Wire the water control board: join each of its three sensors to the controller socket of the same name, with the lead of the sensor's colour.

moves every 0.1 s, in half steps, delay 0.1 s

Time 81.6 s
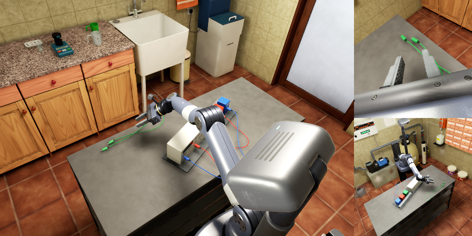C543 R446733485417554485482500598037e531667429

B502516515
hold
hold
hold
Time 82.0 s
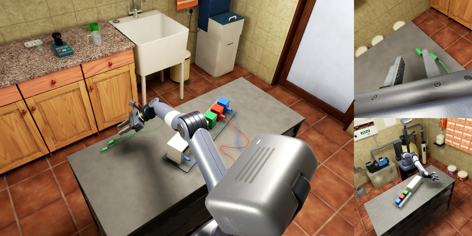C543 R432733474418554481477500597037e519667423

hold
hold
hold
R492520502
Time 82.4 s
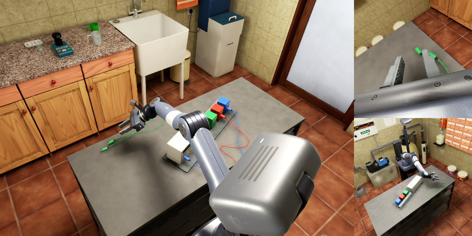C543 R432733475418554481477500597037e519667423

R484538501
R472556498500502500500
R466566498500504500500
R463570497500506500500
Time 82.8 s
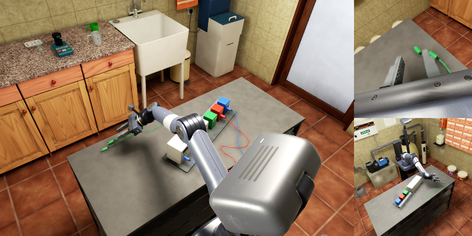C543 R428742474418554482478500598037e517672424

R464566499500506500500
R470552499
R477540501500502500500
R486522502
